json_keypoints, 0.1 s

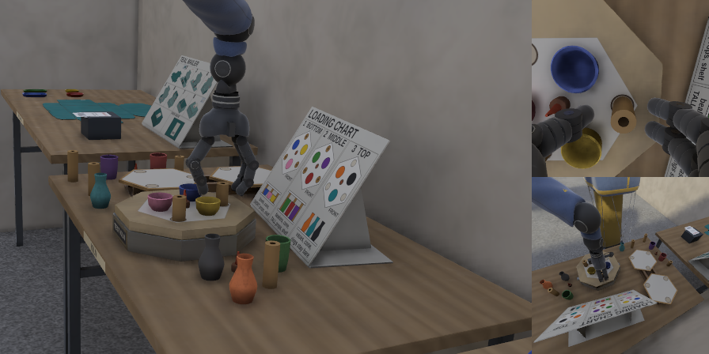R 713 -381 111, 0 1 -100, 100 -6 0, 62, tips 0 -43 176, 15 42 178, -15 42 178. Base. Camera 152 -1707 507, 44 86 -25, 90 -43 7
{"arm": {"points": [712.9, -382.2, 230.7, 671.7, -379.1, 110.7, 754.0, -383.8, 110.7], "thumb": [0.0, -43.1, 176.0], "index": [15.2, 41.8, 177.9], "middle": [-15.2, 41.8, 177.9]}, "base": [0.0, 0.0, 0.000]}

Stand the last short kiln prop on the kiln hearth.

{"arm": {"points": [712.8, -381.8, 237.8, 671.5, -378.8, 117.9, 754.0, -383.5, 117.8], "thumb": [0.0, -43.3, 176.0], "index": [15.2, 41.9, 178.4], "middle": [-15.2, 42.2, 177.9]}}
